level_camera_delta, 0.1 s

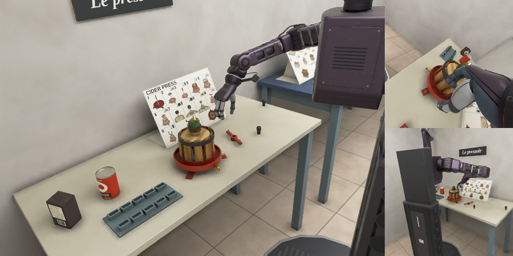R 93 499 1045, 0 100 -2, -76 -1 -65, 43, tips 13 13 104, 20 69 106, 5 68 106, -8 34 55, -18 33 50. Base. Camera 670, -4 47 88, 100 8 0

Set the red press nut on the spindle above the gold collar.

R513543533501503500501t500498500i500499500m500500500r500501500l501500500 B500500500
